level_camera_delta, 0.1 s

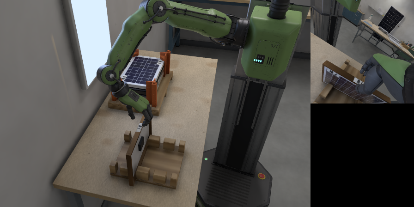R -66 732 792, -2 100 4, 96 3 -27, 36, tips 15 22 124, 21 73 125, 4 73 125, -13 73 122. Base. Camera 972, 0 64 77, 100 0 0

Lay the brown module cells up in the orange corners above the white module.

R501508494500499504501t500500500i500500499m500500499r500500500 B500500500
